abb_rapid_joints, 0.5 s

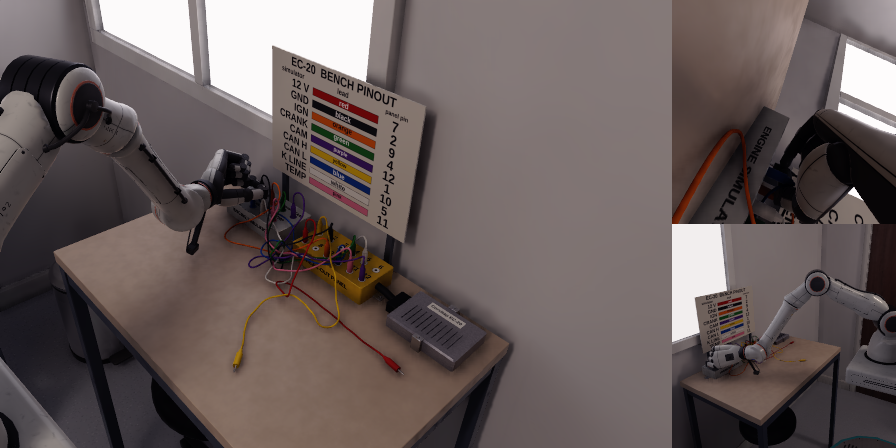R joints -25 57 90 24 -53 -72, 855 291 73, 91 -32 -25, 34 94 1, 0, tips 21 54 155, 26 78 158, 9 64 89, -15 61 79, -32 59 72. Torso joints 582. Base. Camera 57 -570 778, 65 51 -57, 65 -76 6
MoveAbsJ [-25.3,56.6,90.1,23.7,-53.3,-72.1], vmax, fine, tool0;
g_MoveTo 0.0;
Set_thumb [20.9,53.8,154.7];
Set_index [25.9,77.8,157.8];
Set_middle [9.4,64.2,88.6];
Set_ring [-14.7,61.0,79.1];
Set_little [-31.5,59.4,72.1];
Set_torso [582.2];
Set_base [0.0,0.0,0.0];

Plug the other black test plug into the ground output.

MoveAbsJ [-25.4,57.3,89.9,24.1,-54.0,-72.4], vmax, fine, tool0;
g_MoveTo 0.1;
Set_thumb [28.4,80.5,138.9];
Set_index [32.2,51.7,139.5];
Set_middle [9.4,64.1,87.8];
Set_ring [-14.9,61.0,78.6];
Set_little [-30.7,59.3,72.5];
Set_base [0.1,0.1,0.0];
